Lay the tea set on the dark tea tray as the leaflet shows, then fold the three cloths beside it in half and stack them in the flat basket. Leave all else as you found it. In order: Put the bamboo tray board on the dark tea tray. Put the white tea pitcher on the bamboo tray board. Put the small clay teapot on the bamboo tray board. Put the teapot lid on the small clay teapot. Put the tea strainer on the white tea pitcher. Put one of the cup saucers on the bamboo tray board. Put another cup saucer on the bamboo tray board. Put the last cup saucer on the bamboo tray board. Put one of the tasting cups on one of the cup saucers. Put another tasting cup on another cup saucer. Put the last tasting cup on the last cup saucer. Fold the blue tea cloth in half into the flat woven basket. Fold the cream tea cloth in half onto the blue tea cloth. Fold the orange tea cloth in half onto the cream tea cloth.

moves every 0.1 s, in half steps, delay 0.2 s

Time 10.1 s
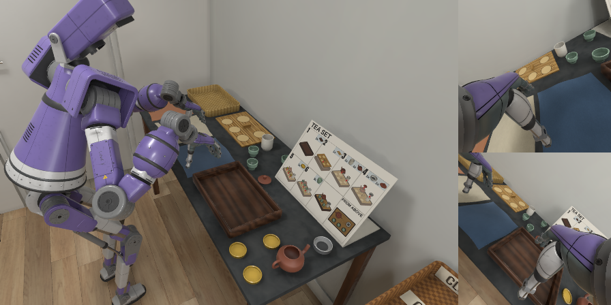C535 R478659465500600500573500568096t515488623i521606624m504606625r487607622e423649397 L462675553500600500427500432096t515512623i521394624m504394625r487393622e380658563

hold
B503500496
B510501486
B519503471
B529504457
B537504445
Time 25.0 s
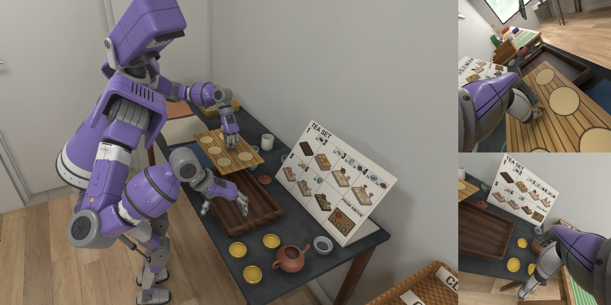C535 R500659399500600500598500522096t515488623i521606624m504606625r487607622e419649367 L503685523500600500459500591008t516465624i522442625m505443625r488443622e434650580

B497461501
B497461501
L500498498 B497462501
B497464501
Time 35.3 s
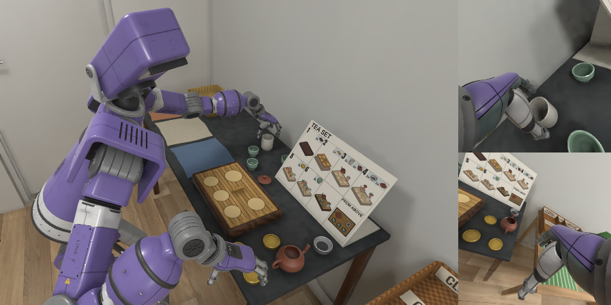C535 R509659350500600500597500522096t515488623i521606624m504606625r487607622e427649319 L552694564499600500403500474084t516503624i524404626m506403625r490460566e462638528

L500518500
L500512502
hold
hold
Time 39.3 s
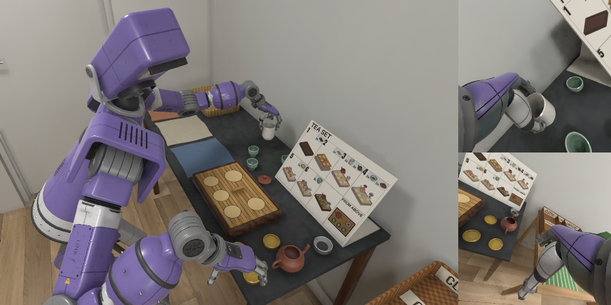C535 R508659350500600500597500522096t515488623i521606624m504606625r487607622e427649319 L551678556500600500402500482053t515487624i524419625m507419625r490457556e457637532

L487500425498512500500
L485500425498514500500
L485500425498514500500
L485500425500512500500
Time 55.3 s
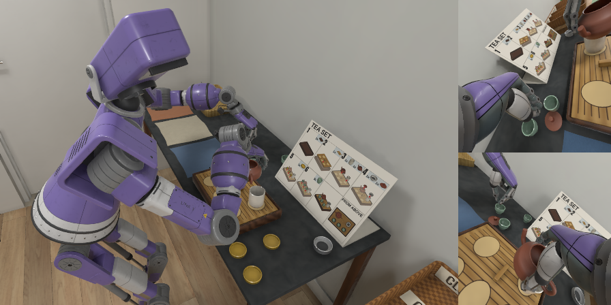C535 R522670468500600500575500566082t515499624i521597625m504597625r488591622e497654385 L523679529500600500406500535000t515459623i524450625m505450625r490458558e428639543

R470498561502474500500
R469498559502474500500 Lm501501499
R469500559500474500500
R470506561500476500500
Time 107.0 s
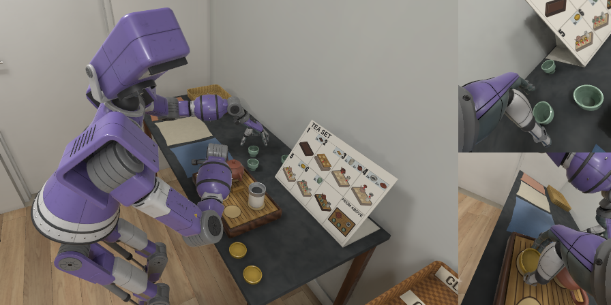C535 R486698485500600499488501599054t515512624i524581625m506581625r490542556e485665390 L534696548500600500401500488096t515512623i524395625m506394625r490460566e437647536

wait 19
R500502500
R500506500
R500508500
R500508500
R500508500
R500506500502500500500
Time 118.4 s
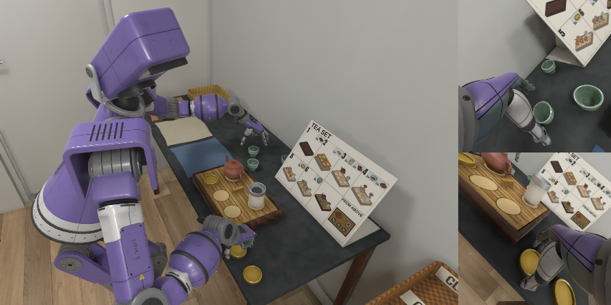C535 R513709407500600500575500567075t515502624i524591625m506592625r490540566e458654325 L534696548500600500401500488096t515512623i524395625m506394625r490460566e437647536

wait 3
Rt500504500i499496500m500496500
Rt500505500i499495500m500495500
Rt500505500m500495500
Rt500505500i500495500m500495500
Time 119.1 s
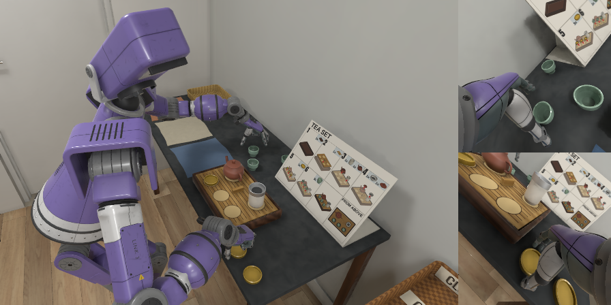C535 R513710407500600500575499567071t515503624i524589625m506590625r490540566e458655325 L534696548500600500401500488096t515512623i524395625m506394625r490460566e437647536

Rt500505500i500495500m500495500
Rt500505500i500495500m500495500
Rt500504500i500495500m500495500
Rt500504500i500495500m500495500
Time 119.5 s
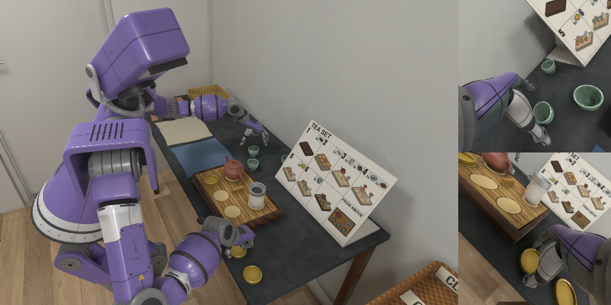C535 R513710407500600500575499567058t515510624i523582625m506583625r490540566e458655325 L534696548500600500401500488096t515512623i524395625m506394625r490460566e437647536

Rt500499500i501500500m500495500
Rt500504500i500499500m500499500r500500499
Rt500509500i500497500m500498500r500500497
Rt500514499i499495499m500497499
Rm500496499r500500497
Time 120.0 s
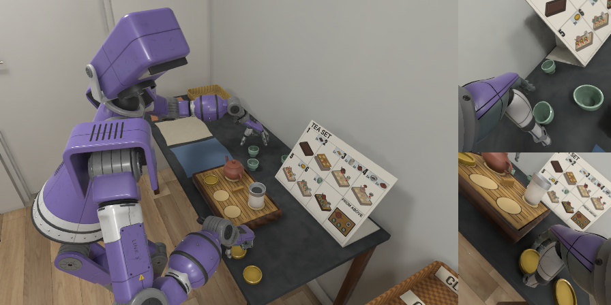C535 R513710407500600500575499567056t515510624i524581626m506580625r490540566e458655325 L534696548500600500401500488096t515512623i524395625m506394625r490460566e437647536

Rt501513499i499493500m500494499r500500497
Ri500493500r500500497
Rr500500497
Rr500500497
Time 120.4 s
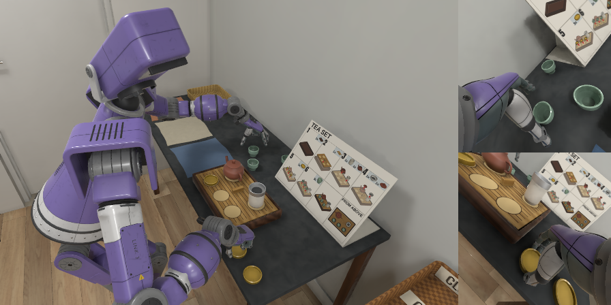C535 R513710407500600500575499567054t515512624i524581625m506580625r490540562e458655325 L534696548500600500401500488096t515512623i524395625m506394625r490460566e437647536

hold
Ri499493499r500501497
hold
R500494500
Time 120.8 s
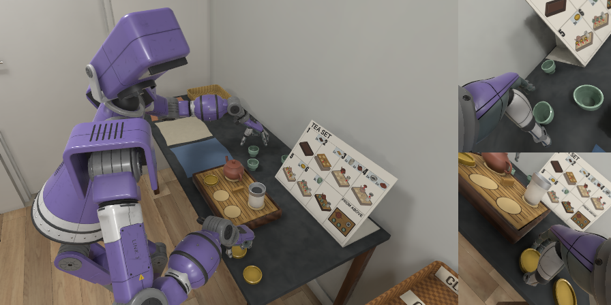C535 R513710407500600500575499567053t515512625i524580626m506580625r490540559e458655325 L534696548500600500401500488096t515512623i524395625m506394625r490460566e437647536

R500484500500498500500r500501499
R500472498498494500500
R500462498498492500500
R501450504500490500500r500502499
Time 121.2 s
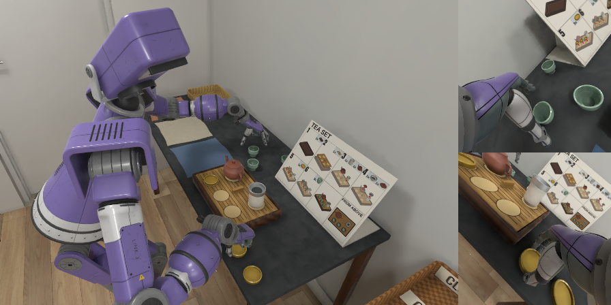C535 R513707407500600500574500568053t515512625i524580625m506580625r490542556e458654325 L534696548500600500401500488096t515512623i524395625m506394625r490460566e437647536

R500440506500488502500
R495450522500480502500
R489472540500474500500
R486490553500472500500
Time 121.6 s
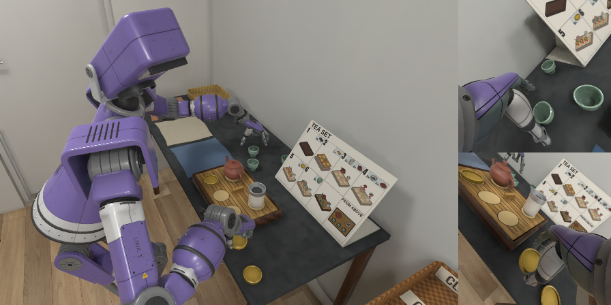C535 R513695409500600500566500575053t515512625i524580625m506580625r490544555e465649323 L534696548500600500401500488096t515512623i524395625m506394625r490460566e437647536

R485496557500472500500
R485500557500472500500
R485500557500470502500
R485500557500470502500
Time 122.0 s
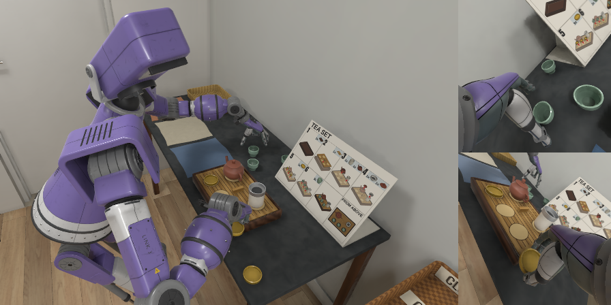C535 R510694421500600499548500588053t515512625i524580625m506580625r490544555e471654331 L534696548500600500401500488096t515512623i524395625m506394625r490460566e437647536

R483500558500470500500
R482500560500472500500
R481498563502472500500
R481498565502472500500
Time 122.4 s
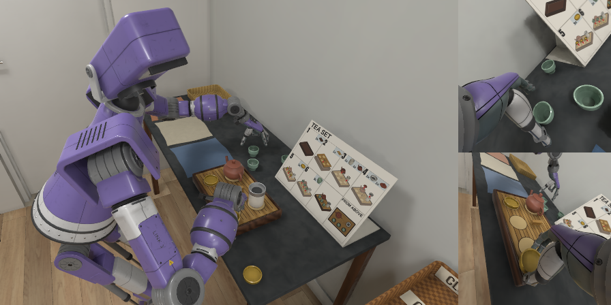C535 R506694434500600499528501596053t515512625i524580625m506580625r490544555e478658341 L534696548500600500401500488096t515512623i524395625m506394625r490460566e437647536

R478498569500472500500
R479500571500474500500
R476500570500476500500
R476500568500476500500
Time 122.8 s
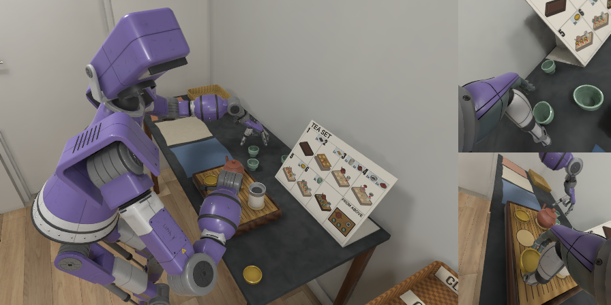C535 R503694446500600499510501600053t515512625i524580625m506580625r490544555e482660351 L534696548500600500401500488096t515512623i524395625m506394625r490460566e437647536

R479500563500478500500
R483506549502482501500
R488514534502488501500
R494518518500494500500
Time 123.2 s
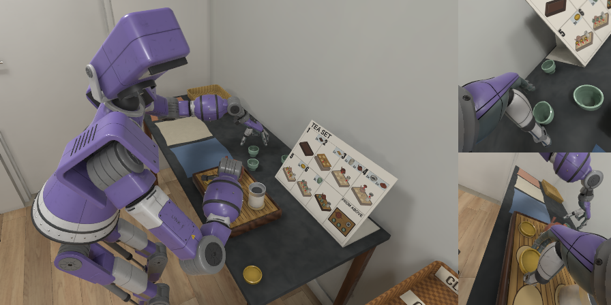C535 R498694461500600499492501600053t515512625i524580625m506580625r490544555e487662365 L534696548500600500401500488096t515512623i524395625m506394625r490460566e437647536

R498516507
R500510500
hold
hold
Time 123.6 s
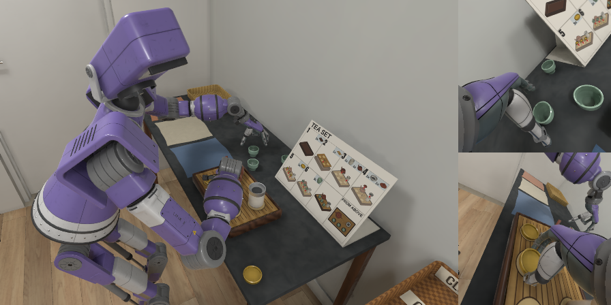C535 R497698464500600499488501599053t515512625i524580625m506580625r490544555e487663370 L534696548500600500401500488096t515512623i524395625m506394625r490460566e437647536

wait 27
R500502500
R500504500
R500506500
R500506500
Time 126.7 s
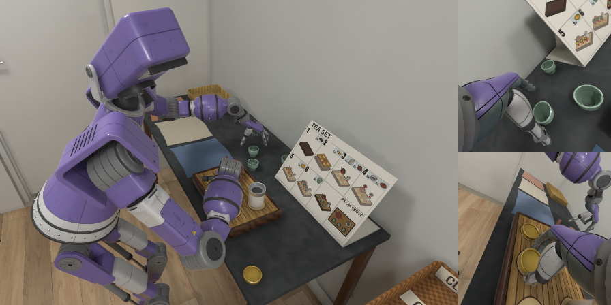C535 R497698464500600500488500599053t515512625i524580625m506580625r490544555e487663370 L534696548500600500401500488096t515512623i524395625m506394625r490460566e437647536

R500506500
R500508500502500500500
R500506500
R500506500
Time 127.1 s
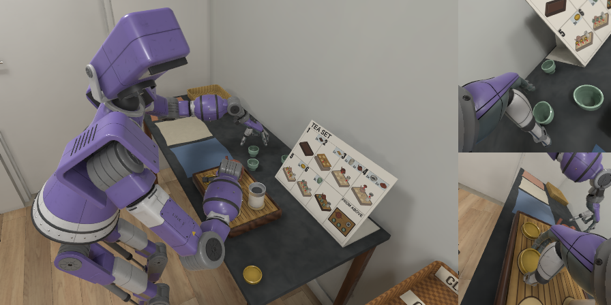C535 R497700464500600500488500599053t515512625i524580625m506580625r490544555e486663369 L534696548500600500401500488096t515512623i524395625m506394625r490460566e437647536

R500500500
hold
hold
hold
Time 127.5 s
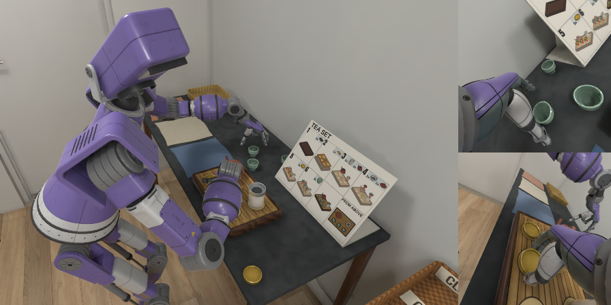C535 R497700464500600500488500599053t515512625i524580625m506580625r490544555e486663369 L534696548500600500401500488096t515512623i524395625m506394625r490460566e437647536

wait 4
Rt501508499i500496500m500496499
Rt500502500i500499500m500499500
Rt500499500i500501500m500501500
Rt500499500i500501500m500502500
Rt500498500i500502500m500502500
Rt500498500i500503500m500503500
Rt500494500i500507500m500507500r500499502
Rt500493500i500509500m500509500r500497506
Rr500497507
Rr500498507
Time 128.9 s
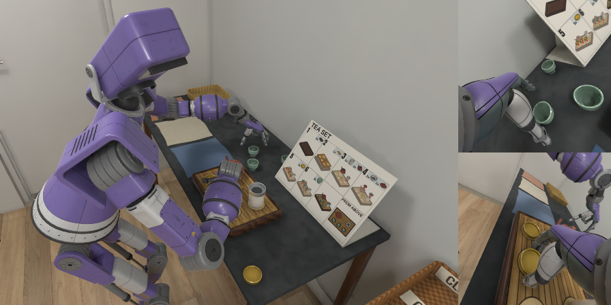C535 R497700464500600500488500599065t515506625i524586626m506586625r490543556e486664369 L534696548500600500401500488096t515512623i524395625m506394625r490460566e437647536

Rr500499505
hold
Rr500500502
hold
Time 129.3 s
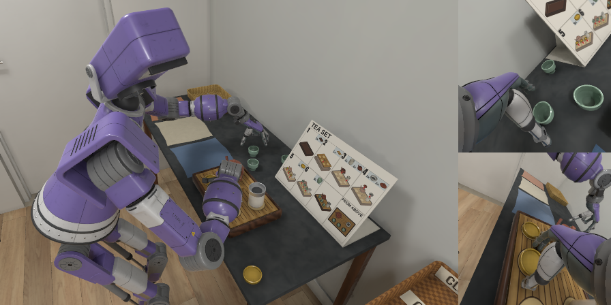C535 R497700464500600500488500599074t515502625i524591625m506591625r490540565e486664369 L534696548500600500401500488096t515512623i524395625m506394625r490460566e437647536

R500496500
R500484500
R503472495
R509466479498504500500
R515470461498510500500
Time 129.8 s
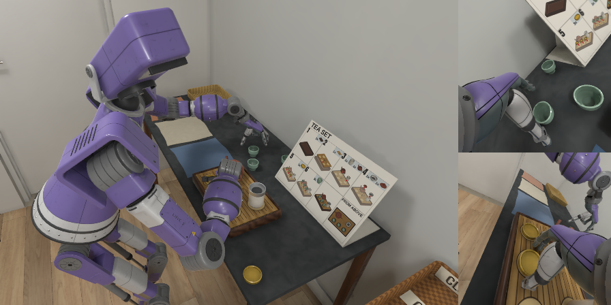C535 R497698464500600500488500599075t515502624i524591625m506591625r490540566e487663369 L534696548500600500401500488096t515512623i524395625m506394625r490460566e437647536

R520482441500512500500
R522496433500514500500
R527500425500516500500
R527502425500518500500
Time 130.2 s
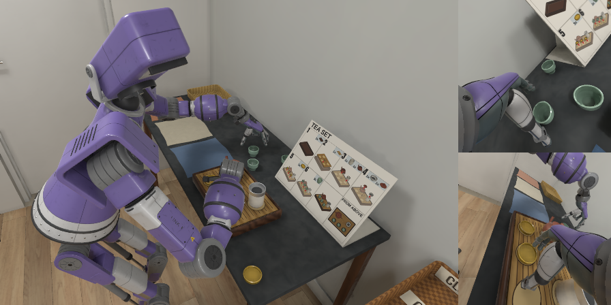C535 R501692452500600500497500600075t515502624i524591625m506591625r490540566e487660359 L534696548500600500401500488096t515512623i524395625m506394625r490460566e437647536

R525500428500518500500
R525500428498516500500
R527502427498516500500
R527502427500516500500
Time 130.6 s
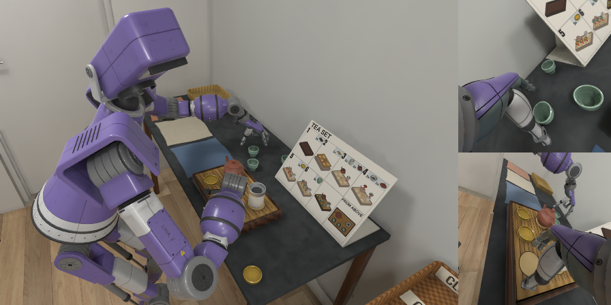C535 R506692438500600500508500600075t515502624i524591625m506591625r490540566e483658347 L534696548500600500401500488096t515512623i524395625m506394625r490460566e437647536

R525502428500516500500
R526502430500516500500
R527502427500516500500
R527502425500514500500
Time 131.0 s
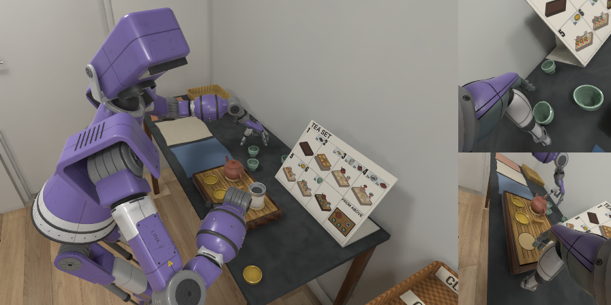C535 R511693422500600500520500598075t515502624i524591625m506591625r490540566e478652334 L534696548500600500401500488096t515512623i524395625m506394625r490460566e437647536

R527502425498516500500
R526504430498516500500
R525504428500516500500
R525504428500514500500
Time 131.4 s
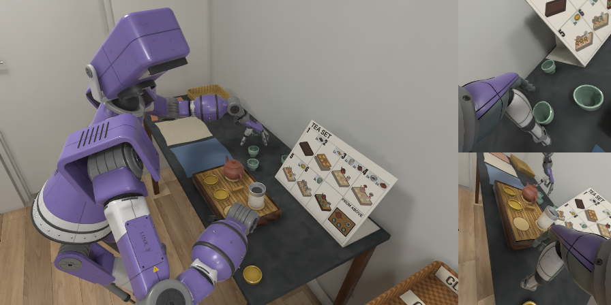C535 R518693404500600500533500594075t515502624i524591625m506591625r490540566e471641320 L534696548500600500401500488096t515512623i524395625m506394625r490460566e437647536

R527504425500516500500
R524512432500514500500
R520530448500512500500
R514546464500508500500
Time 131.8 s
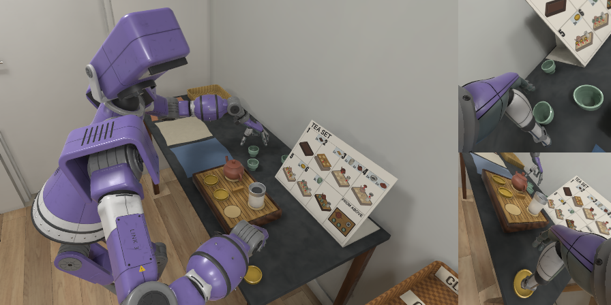C535 R522694390500600500543500591075t515502624i524591625m506591625r490540566e467633314 L534696548500600500401500488096t515512623i524395625m506394625r490460566e437647536

R506548484
R501542496
R500530500
R500520500
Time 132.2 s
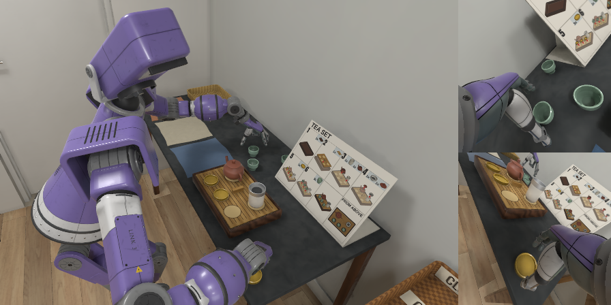C535 R525703384500600500547500588075t515502624i524591625m506591625r490540566e465632313 L534696548500600500401500488096t515512623i524395625m506394625r490460566e437647536

hold
hold
hold
hold
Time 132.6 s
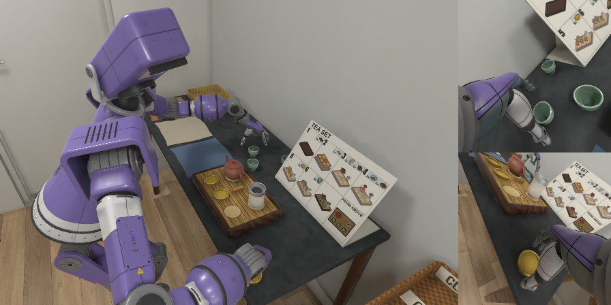C535 R525707384500600500547500589075t515502624i524591625m506591625r490540566e464635314 L534696548500600500401500488096t515512623i524395625m506394625r490460566e437647536

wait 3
R498506500
R498510500
R498512500
R500510500
R500508500
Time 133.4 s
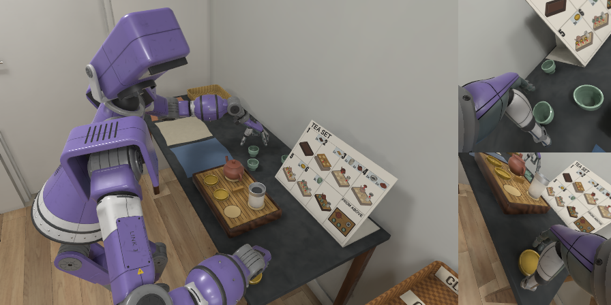C535 R525708384500600500547500588075t515502624i524591625m506591625r490540566e464635314 L534696548500600500401500488096t515512623i524395625m506394625r490460566e437647536

R500506500
R500504500500502500500
hold
hold
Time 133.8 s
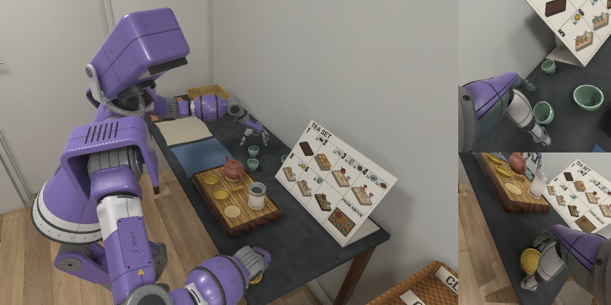C535 R524710384500600500547500588075t515502624i524591625m506591625r490540566e464636315 L534696548500600500401500488096t515512623i524395625m506394625r490460566e437647536

hold
Rt500502500i500498500m500498500
Rt500505500i500495500m500495500
hold
Rt500505500i500495500m500495500
Rt500504500i500495500m500495500
Rt500504500i500495500m500495500
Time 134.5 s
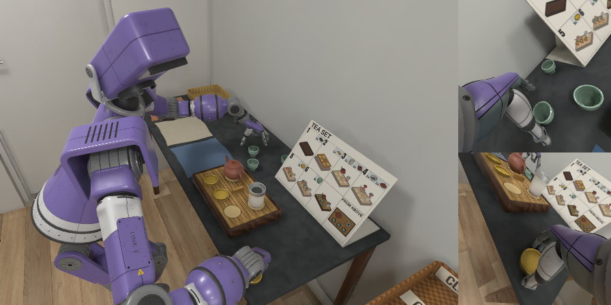C535 R524710384500600500547500588067t515506624i524587625m506587625r490540566e464637315 L534696548500600500401500488096t515512623i524395625m506394625r490460566e437647536

Rt500504500i500495500m500495500
Rt500504500i500495500m500495500
Rt500504500i500495500m500495500
Rt500501500i499500500m500499500
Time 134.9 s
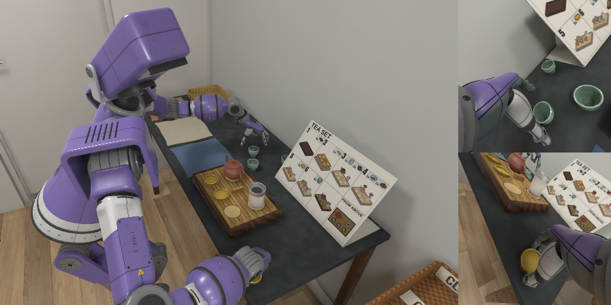C535 R524710384500600500547500588056t515510624i524581625m506582625r490540566e464637315 L534696548500600500401500488096t515512623i524395625m506394625r490460566e437647536

Rt500506500i499499500m500498500r500500499
Rt500511499i499497499m500496499r500500497
Rt500513499i500495500m500495499
Rr500500497
Rt500512499i500493500m500493499r500500497
hold
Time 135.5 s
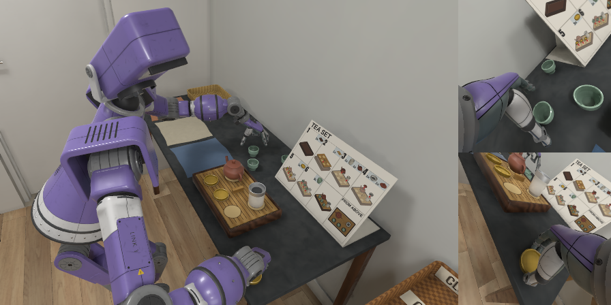C535 R524710384500600500547500588054t515512624i524580625m506580626r490540564e464637315 L534696548500600500401500488096t515512623i524395625m506394625r490460566e437647536

Ri499493499r500500497
hold
Rt501512499i499494499m500493498r500501497
hold
R500496500
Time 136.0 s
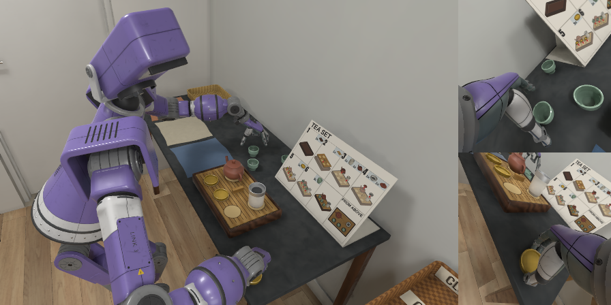C535 R524710384500600500547500588053t515512624i524579625m506580626r490540559e464637315 L534696548500600500401500488096t515512623i524395625m506394625r490460566e437647536

R500488500500498500500r500501498
R500478500
R500470500500496500500
R499458502500494500500
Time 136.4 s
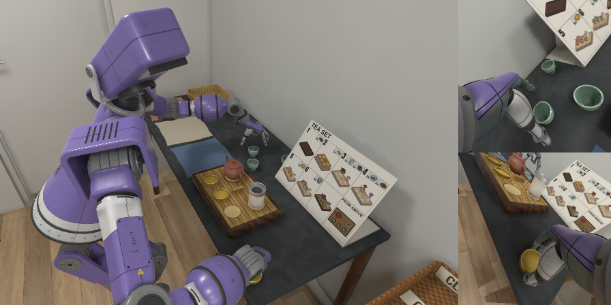C535 R524708384500600500547500588053t515511624i524579625m506580625r490542557e464636314 L534696548500600500401500488096t515512623i524395625m506394625r490460566e437647536

R500448506500492500500
R497448519500490500500
R489460540500486500500
R485476555500482500500
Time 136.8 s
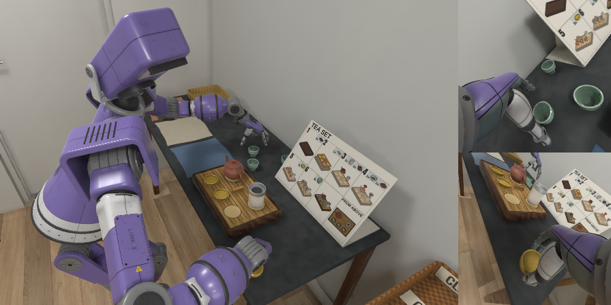C535 R524698385500600500542500591053t515511624i524579625m506580625r490542556e465631312 L534696548500600500401500488096t515512623i524395625m506394625r490460566e437647536

R483490562500480502500
R481496565500480502500
R481500565500482500500
R481500565500482500500
